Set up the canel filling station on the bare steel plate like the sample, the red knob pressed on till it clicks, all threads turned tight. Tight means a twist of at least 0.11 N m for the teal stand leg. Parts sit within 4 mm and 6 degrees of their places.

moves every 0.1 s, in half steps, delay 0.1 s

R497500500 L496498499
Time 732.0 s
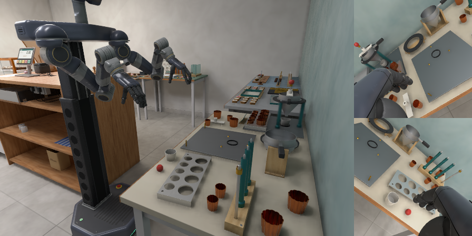C519 R452557470500600500590500456096t515488623i521606624m504606625r487607622l472604602e400555530 L503548546500600500410500544096t515512623i521394624m504394625r487393622l472396602e465542619

R498498499
R500496497
R501492496500500497500
R505486494499500494500e510502490
R509482492499498492500e515504484
R512478489499498492500e519502482 L498498499
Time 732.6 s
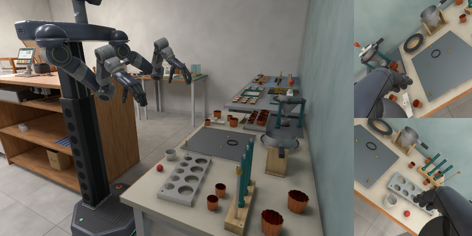C519 R453555469502600500590498456096t515488623i521606624m504606625r487607622l472604602e401555529 L503548546500600500410500544096t515512623i521394624m504394625r487393622l472396602e465542619

R514472486499498489500e522500479
R515466484497498487500e524500476
R517462483496496486500e528502471
R516458480496496486500e530500465
R516454477493496487500e533500460
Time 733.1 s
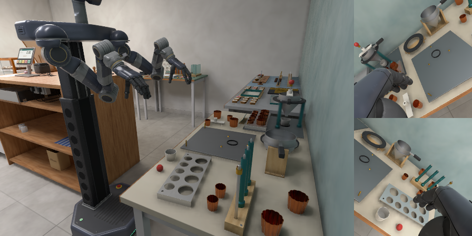C519 R458547465512599497590488458096t515488623i521606624m504606625r487607622l472604602e407555523 L503548546500600500410500544096t515512623i521394624m504394625r487393622l472396602e465542619

R517452475491494485500e531502455
R516450474490494484500e532502451
R511448473488494486500e530502444
R508446471484492487500e529502439
R505448471483492489500e526500433
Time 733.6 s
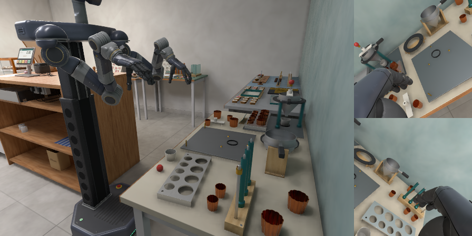C519 R463534458525596489590473465096t515488623i521606624m504606625r487607622l472604602e416555510 L503548546500600500410500544096t515512623i521394624m504394625r487393622l472396602e465542619

R503450471482492491500e522502428
R500454472479490494500e517500424
R497460472477490497500e513500420
R496464473477490500500e505500417
R495470471478492502500e498500413
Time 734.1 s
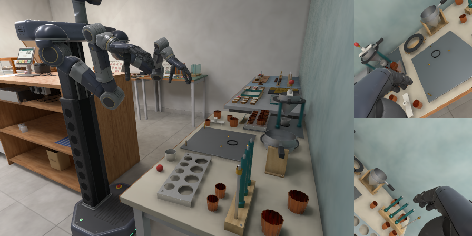C519 R465521450533591473590462479096t515488623i521606624m504606625r487607622l472604602e421555489 L503548546500600500410500544096t515512623i521394624m504394625r487393622l472396602e465542619

R497478469478492505500e492498411
R501488467479492506500e483498412
R506492461484492507500e479496411
R514498454490494510500e473492412
R519506448494498511500e465490413
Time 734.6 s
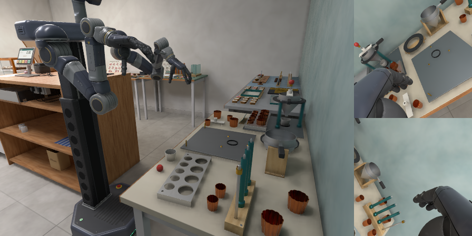C519 R466515441530586458593464494096t515488623i521606624m504606625r487607622l472604602e418554465 L503548546500600500410500544096t515512623i521394624m504394625r487393622l472396602e465542619

R522514441501500508500e457490416
R520522434507502508500e450490421
R514528429511504509500e445488425
R505536424515506507500e438486430
R494542421518508507500e433486436
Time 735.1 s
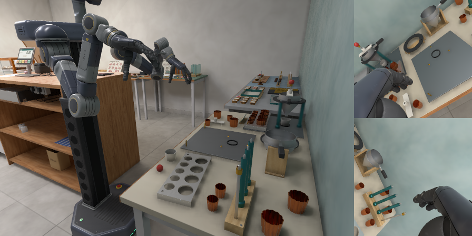C519 R471520424521589460596474493096t515488623i521606624m504606625r487607622l472604602e406551443 L503547546500600500410500544096t515512623i521394624m504394625r487393622l472396602e465542619

R487544417518510507500e430482441
R478544416518512507500e427480447
R469544414518516507500e428478452
R462546413516516505500e426476458
R454544414515518504500e424474464
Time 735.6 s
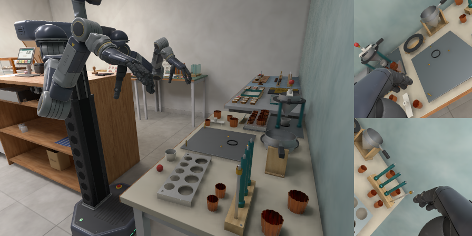C519 R467533402510596474596484479096t515488623i521606624m504606625r487607622l472604602e387546427 L503548545500600500410500544096t515512623i521394624m504394625r487393622l472396602e465542619

R445542415515520504500e426474471
R440542418513520506500e429474476
R435540422513520503500e433474482
R431538426512520502500e435476489
R427534431510522500500e439478492
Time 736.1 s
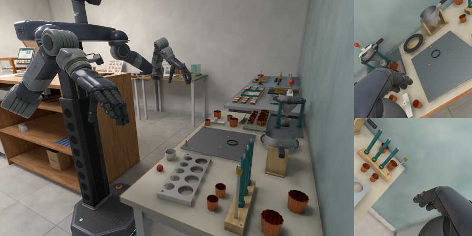C519 R451546379502599487591493460096t515488623i521606624m504606625r487607622l472604602e366539420 L503547545500600500410500544096t515512623i521394624m504394625r487393622l472396602e465542619

R427532438510522500500e444478496
R430528446510520500500e450480498
R435524453507518501500e456482500
R442522461506516499500e463486501
R448518469506514499500e469488503
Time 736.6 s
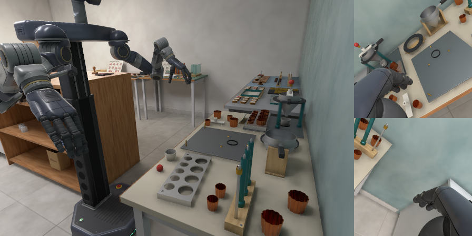C519 R432555363500600497582498442096t515488623i521606624m504606625r487607622l472604602e351533419 L503547545500600500410500544096t515512623i521394624m504394625r487393622l472396602e465542619

R456512478503512500500e478490502
R467508484502510501500e483492502
R479504491502506501500e492494501
R490500497e497498500
hold
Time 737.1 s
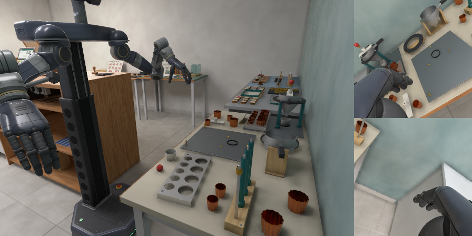C519 R421558356500600500575500434096t515488623i521606624m504606625r487607622l472604602e344531420 L503547545500600500410500544096t515512623i521394624m504394625r487393622l472396602e465542619

hold
hold
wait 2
R499498504
R498496506
hold
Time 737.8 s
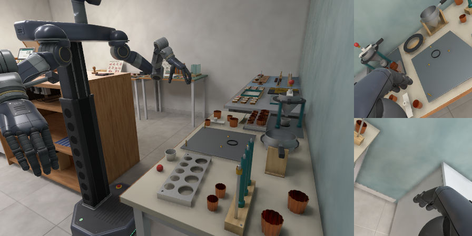C519 R421558356500600500575500434096t515488623i521606624m504606625r487607622l472604602e344531420 L503547545500600500410500544096t515512623i521394624m504394625r487393622l472396602e465542619

hold
hold
B502500501
B508498504
B518496508
B527494513
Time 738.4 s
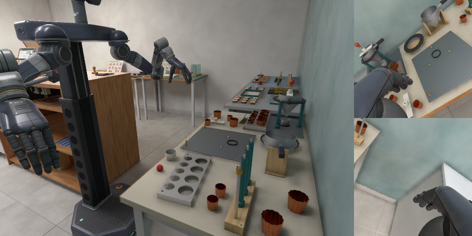C519 R422558356500600500576500435096t515488623i521606624m504606625r487607622l472604602e346531419 L503547545500600500410500544096t515512623i521394624m504394625r487393622l472396602e466542619

B535492516
R507504498 B542491519
B548490522
B551490524
B553489525
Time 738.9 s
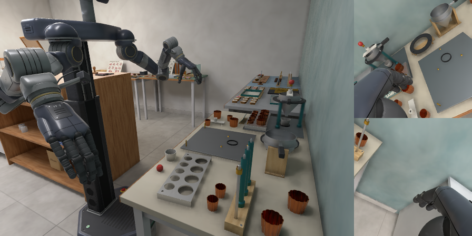C519 R452558347500600500580500440096t515488623i521606624m504606625r487607622l472604602e370531405 L520547541500600500408500538096t515512623i521394624m504394625r487393622l472396602e477542612

B555489526
B554489526
B552490524
B548490522
B542491520
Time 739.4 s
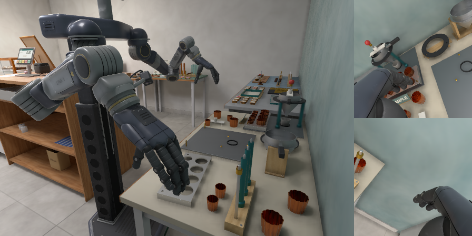C519 R495559337499600500585501448096t515488623i521606624m504606625r487607622l472604602e408531387 L544548537500600500404500529096t515512623i521394624m504394625r487393622l472396602e494542604

B535493517
B528494513
B519496509
B510498505
hold
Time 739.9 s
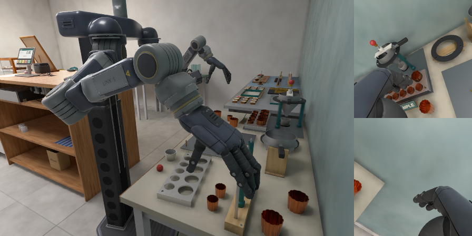C519 R521559334499600500588501453096t515488623i521606624m504606625r487607622l472604602e431531379 L558548536500600500403499523096t515512623i521394624m504394625r487393622l472396602e504542600

hold
hold
hold
hold
hold
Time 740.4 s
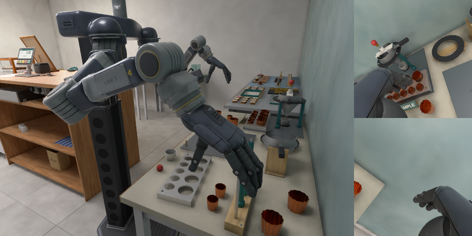C519 R521558334500600500588500453096t515488623i521606624m504606625r487607622l472604602e432531378 L558547537500600500403500523096t515512623i521394624m504394625r487393622l472396602e505542600

hold
hold
hold
hold
R499502502 L499504502
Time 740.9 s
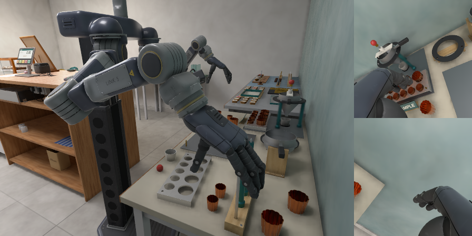C519 R522558334500600500588500453096t515488623i521606624m504606625r487607622l472604602e432531378 L559547536500600500403500523096t515512623i521394624m504394625r487393622l472396602e505542600

R499516502e503516500 L499516502e501516498
R499532502e503532500 L499532502e503532500
R499544502e503544500 L499544502e500544500
R499550502e502548501 L499552502e496550499
R497546503e502546501 L497548503e496548499
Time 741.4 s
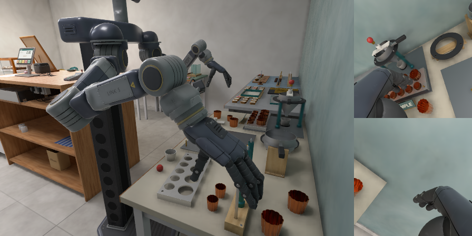C519 R522565334499600500588500453096t515488623i521606624m504606625r487607622l472604602e432537378 L559554536500600500403500523096t515512623i521394624m504394625r487393622l472396602e505548600

R497538503e503540500 L497540503e500542500
R499536502e503538500 L499538502e503538500
R499538502e503538500 L499538502e503538500
R499530502e503534497 L499530502e506534499
R499514502e503522497 L499516502e510520500
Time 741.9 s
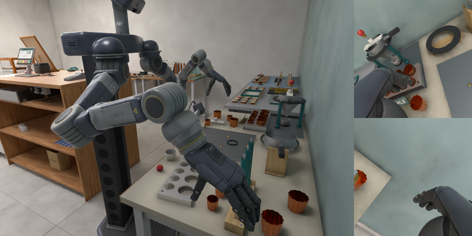C519 R522577334500600500588500453096t515488623i521606624m504606625r487607622l472604602e432549379 L559566536500600500403500523096t515512623i521394624m504394625r487393622l472396602e504560600

hold
hold
hold
hold
hold
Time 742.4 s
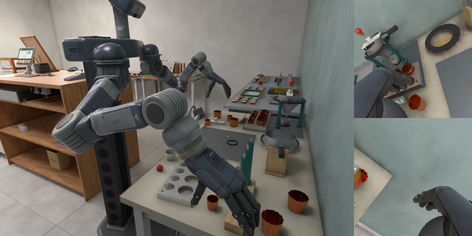C519 R522579334500600500588500453096t515488623i521606624m504606625r487607622l472604602e432552378 L559568536500600500403500523096t515512623i521394624m504394625r487393622l472396602e505563600

hold
Li501500500r500513502l500503502
Li502500500m501500500r500540494l502524507
Li502500500m502500500r502561468l506556494
Lr503550450l507560465
Lr502523458l504536454
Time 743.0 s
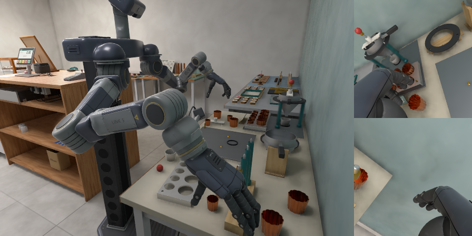C519 R522579334500600500588500453096t515488623i521606624m504606625r487607622l472604602e432552378 L559569536500600500403500523096t515512623i523395624m505394625r487438613l474426609e505563600

Lr501504479l501508468
Lr500500494l500499486
Lt500499501i501503501m500502500r500499494
L491502492500506500500t500490501i500513501m500510500
L478508480500514500500t500488501i500514501m500512500
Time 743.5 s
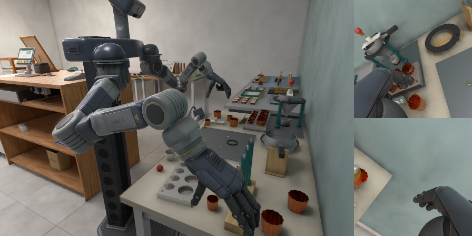C519 R522579334500600500588500453096t515488623i521606624m504606625r487607622l472604602e432552378 L559569536500600500403500523096t515512623i523395624m506394625r490460569l478461561e505563600

L463518460500522500500t500485501i500511500m500512500
L451524443500532500500t500488500i500503500m500512500
L443528431500540500500t500494500i500504500m500505500
L437530426498544499500t500497500i500504500m500505500e498520480
L435532422498544499500e502518481
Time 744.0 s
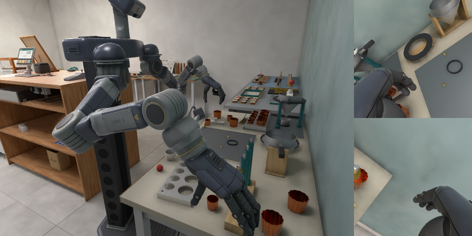C519 R522579334500600500588500453096t515488623i521606624m504606625r487607622l472604602e432552378 L548574524500600501411499546067t515493624i523410626m506412625r490459566l478461560e505568597

L435532422499544502500t500496500i500499500m500502500l500499499e509516476
L435532422499546502500t499500500i501500500e514516470
L435534422500546500500t500497500i500502500m500502500e515516469
L433532423500544500500t500501500i500502500m501500500e519512464
L433532423499544502500e523510459
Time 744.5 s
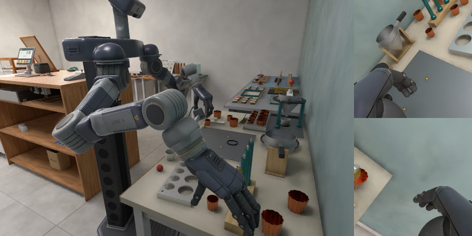C519 R522579334499600500588500453096t515488623i521606624m504606625r487607622l472604602e432552378 L530583502500600501439499579062t515491624i524413626m506415625r490459566l478461559e507572589

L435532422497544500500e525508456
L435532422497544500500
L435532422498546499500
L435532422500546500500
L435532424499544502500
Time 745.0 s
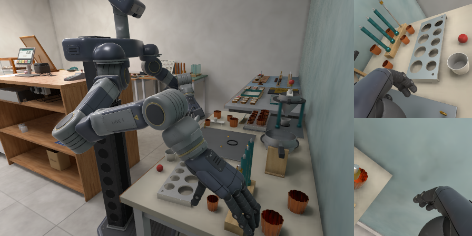C519 R522579334500600500588500453096t515488623i521606624m504606625r487607622l472604602e432552378 L512592480500600500478500597062t515492624i524414626m507414625r490459566l478461559e515574576

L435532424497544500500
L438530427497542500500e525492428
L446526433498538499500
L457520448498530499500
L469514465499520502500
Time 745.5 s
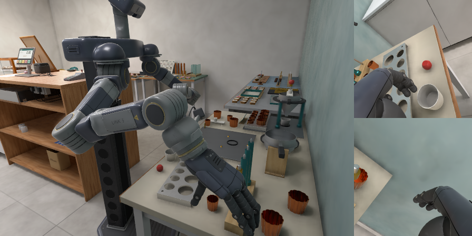C519 R522580334500600500588500453096t515488623i521606624m504606625r487607622l472604602e432552378 L495601459500600501518499598062t515492624i524414626m507414625r490459566l478461559e522572556

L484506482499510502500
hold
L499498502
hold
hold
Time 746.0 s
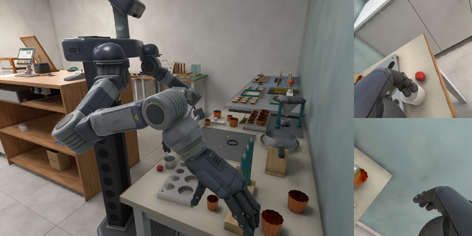C519 R522579334500600500588500453096t515488623i521606624m504606625r487607622l472604602e432552378 L491603454500600500528500596062t515492624i524414626m507414625r490459566l478461559e522572550

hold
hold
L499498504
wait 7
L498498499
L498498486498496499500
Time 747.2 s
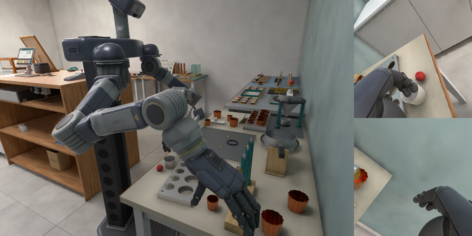C519 R522579334500600500588500453096t515488623i521606624m504606625r487607622l472604602e432552378 L491603454500600500528500596062t515492624i524414626m507414625r490459566l478461559e522572550

L498500470498490499500
L496500453500484500500
L497498443500480500500
L497498449498484499500
L498498465498488499500e500490464
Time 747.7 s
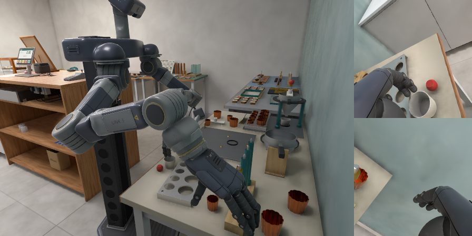C519 R522580334500600500588500453096t515488623i521606624m504606625r487607622l472604602e432552378 L491603442500600500515500599062t515492624i524414626m507414625r490459566l478461559e522571540

L497498485
hold
hold
hold
L499518502
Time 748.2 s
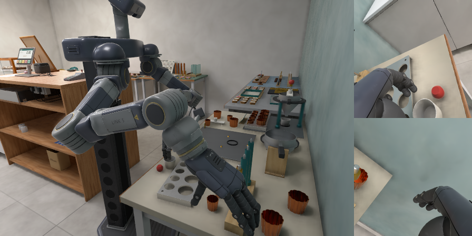C519 R522579334500600500588500453096t515488623i521606624m504606625r487607622l472604602e432552378 L490603439500600500512500599062t515492624i524414626m507414625r490459566l478461559e522570536

L499536502500498500500t500496500i500503500m500504500
L500540503t500495500i500504500m500505500
L500534503i500504500m500505500
L499520502t500496500i500505500m500505500
Lt500496500i500505500m500505500
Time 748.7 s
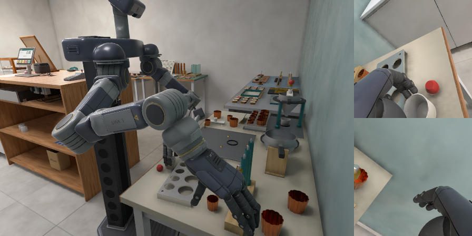C519 R522579334500600500588500453096t515488623i521606624m504606625r487607622l472604602e432552378 L490611439500600500511500599053t515487624i524419626m507419625r490459566l478461559e519574537

L499500502t500496500i500505500m500505500
Lt500496500i500506500m500505500
Lt500501500i500506500m500501500
Lt500499500i500501500m500501500
Lt500494499i500501499m500502499r500500499
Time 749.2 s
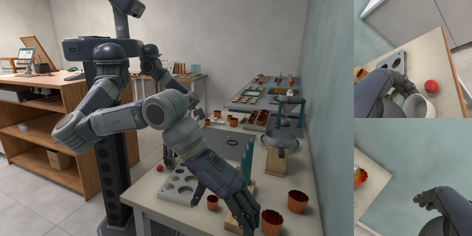C519 R522579334500600500588500453096t515488623i521606624m504606625r487607622l472604602e432552378 L490612439500600500511500599046t515486625i524426626m507425626r490459566l478461559e519574538

Lt501488499i499503499m499505499r500500497l501500498
L497496503t501487498i499505499
L499482504m500506498r500500497l501499497
L499464507i500507499m500507498r500500497
L501444521l500500498e520478504
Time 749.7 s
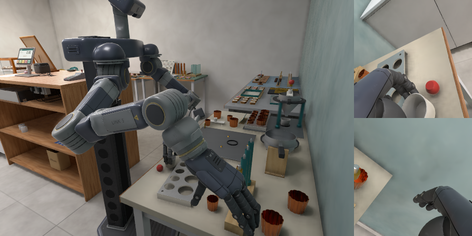C519 R522579334500600500588500453096t515488623i521606624m504606625r487607622l472604602e432552378 L491609439500600500511500599043t515483624i524425625m506425625r490459562l479460556e519574537

L508432535r500500497l500500498
L534440548
L560460556t500488498r500499497l500499498
L579484556
L587500552r500499498l500499498
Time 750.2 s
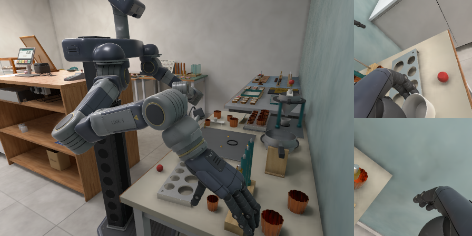C519 R522579334500600500588500453096t515488623i521606624m504606625r487607622l472604602e432552378 L500596450500600500511500599043t515483624i524426625m506426625r490459558l478459553e524569545

L589508552e499494561
L591510550e498492557
L591510550r500499499l500500499e497494549
L591508550e497494542
L592506551
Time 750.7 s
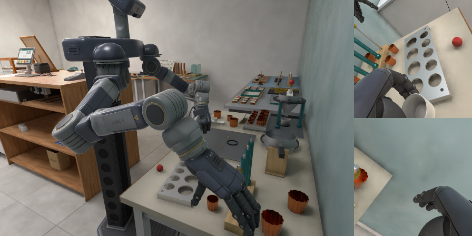C519 R522580334500600500588500453096t515488623i521606624m504606625r487607622l472604602e432552378 L526598463500600500511500599043t515483624i524426625m506426625r490458557l478458551e524568562

L592506551
L589508552
L589508552
L591508550
L589508549e512480504
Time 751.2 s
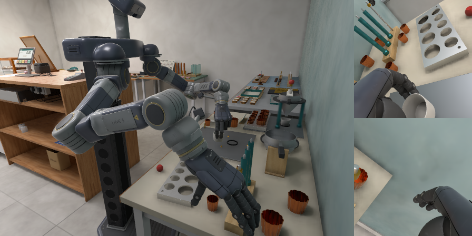C519 R522579334500600500588500453096t515488623i521606624m504606625r487607622l472604602e432552378 L551600476500600500511500599043t515483624i524426625m506426625r490458556l478459551e523567569

L580508544e514478501
L568510540
L541518525
L516524513
L503516505
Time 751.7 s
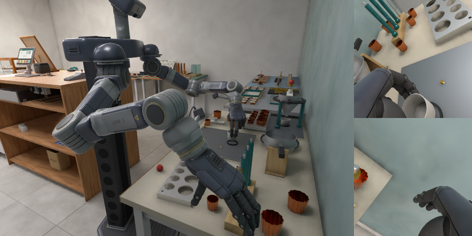C519 R522580334500600500588500453096t515488623i521606624m504606625r487607622l472604602e432552378 L569604485500600500511500599043t515483624i524426625m506426625r490458556l478459551e526563570

hold
hold
L497504500503500497500
L496510499504500495500t502488498i499506499r499499499
L496514499
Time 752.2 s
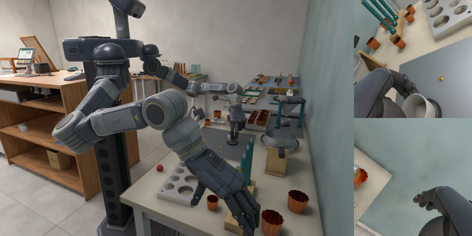C519 R522579334500600500588500453096t515488623i521606624m504606625r487607622l472604602e432552378 L569607486501600501511499599043t515483624i524426625m506426625r490458556l478459551e525564569

L497516503t501491499i499504499m500505499
L497512503t500497500i500502500m500502500r501500500
Lt499501500i500499500m500499500
Lt499502500i500498500m500498500
Lt499503500i500496500m500496500
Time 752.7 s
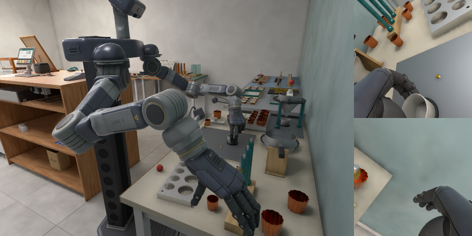C519 R522579334500600500588500453096t515488623i521606624m504606625r487607622l472604602e432552378 L569609486502600502511498599045t515485624i524425625m506425625r491457556l478458551e525565569

Lt500504500i500496500m500496500
Lt500504500i500493500m500494500r499500503l501501504
Li500495500m500495500r499501504l500501503
Lr500502507l501502506
Lr500501504l500500503
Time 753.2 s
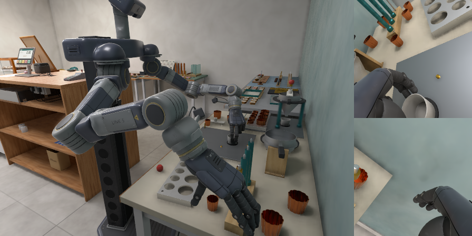C519 R522579334500600500588500453096t515488623i521606624m504606625r487607622l472604602e432552378 L569610485502600502511498599057t515490624i524417625m506417625r490458559l478460554e525565569

Lr500500503l500500503
Lr500500502l500500502
Lr500500502
hold
Lr500501501l501500501
Lr500501501
Ri499500500m500493500r500499500
Ri497500500m500467494r500480501l501492504
Ri495500500m501445473r501448487l503463506 Lr500500501
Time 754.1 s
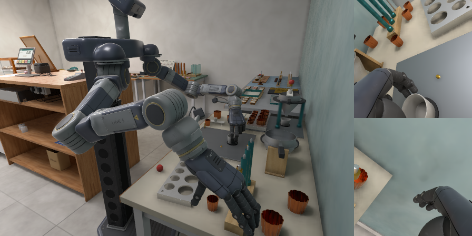C519 R522579334500600500588500453096t515488623i521606624m504605625r487606622l472604602e432552378 L569609485502600502511498599058t515490624i524417625m506417625r490460565l479460559e525565569

Ri495500500m502450457r502438457l507439486
Rm502474461r502460447l506448460
Rl504475456
Rm500498493r501499488 Ll500501500
Rm500499495r500500498
